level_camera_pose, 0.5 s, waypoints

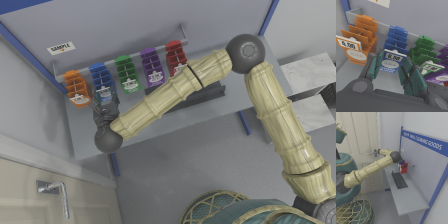R -282 900 396, -24 47 85, 96 -1 28, 49. Camera 1115, -5 94 34, 100 5 0
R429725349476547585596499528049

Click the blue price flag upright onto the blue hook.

R429725349475547585596499528061
